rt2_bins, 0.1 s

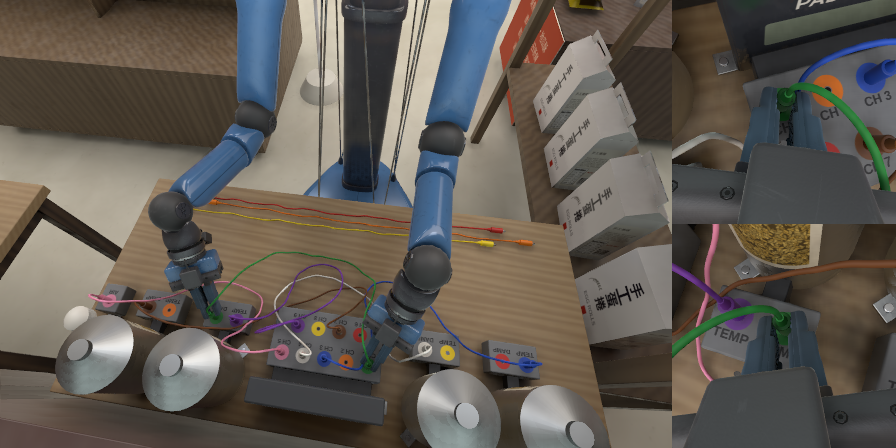R 696 -258 867, 61 29 -74, 43 -90 1, 12. L 746 87 877, 61 -30 -73, -44 -90 0, 13. Base. Camera 817 39 1541, -47 -8 -88, -14 99 -2

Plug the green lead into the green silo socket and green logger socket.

0 128 128 124 128 128 128 255 128 128 124 128 128 128 255 128 128 128
